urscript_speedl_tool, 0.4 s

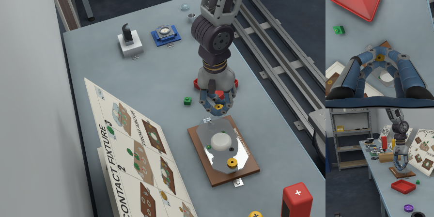R 20 855 787, 0 100 0, 95 0 -32, 0, tips 19 -3 146, 18 4 146, -18 2 145, -18 -5 146. Base. Camera 924, -12 72 68, 99 16 0

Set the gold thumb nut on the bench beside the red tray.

speedl(in_tool([0.109, 0.059, -0.004, 0.01, 0.01, 2.16]), a=5)
rq_move(254)
set_thumb([0.002, 0.004, -0.001])
set_index([0.000, -0.009, -0.003])
set_middle([0.000, -0.005, -0.003])
set_ring([0.000, 0.006, -0.003])
set_base([0.000, 0.000, 0.000])
